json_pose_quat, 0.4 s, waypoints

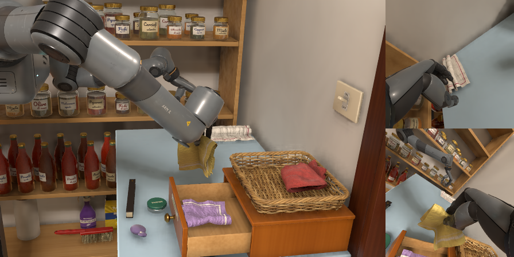R 538 -136 209, 9 34 -94, 19 92 35, 0, tips 17 35 125, 24 50 125, 6 50 126, -13 48 121. L 586 343 126, 0 -1 -100, -99 -12 0, 40, tips 16 -19 123, 26 -75 125, 6 -76 125, -15 -76 121. Base. Camera 342 -1144 630, 17 92 -36, 99 -16 4
{"right": {"position": [0.538, -0.136, 0.209], "rotation": [0.027, 0.101, 0.979, 0.177], "gripper": 0.000, "thumb": [0.017, 0.035, 0.125], "index": [0.024, 0.050, 0.125], "middle": [0.006, 0.050, 0.126], "ring": [-0.013, 0.048, 0.121]}, "left": {"position": [0.586, 0.343, 0.126], "rotation": [0.003, 0.748, -0.663, 0.002], "gripper": 0.040, "thumb": [0.016, -0.019, 0.123], "index": [0.026, -0.075, 0.125], "middle": [0.006, -0.076, 0.125], "ring": [-0.015, -0.076, 0.121]}, "base": [0.000, 0.000, 0.000]}

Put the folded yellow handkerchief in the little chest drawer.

{"right": {"position": [0.555, -0.194, 0.168], "rotation": [0.000, -0.034, 0.981, 0.192], "thumb": [0.019, 0.053, 0.119], "index": [0.023, 0.040, 0.121], "middle": [0.006, 0.044, 0.122], "ring": [-0.012, 0.048, 0.121]}, "left": {"position": [0.586, 0.344, 0.126], "gripper": 0.041, "middle": [0.006, -0.075, 0.125], "ring": [-0.015, -0.075, 0.121]}}
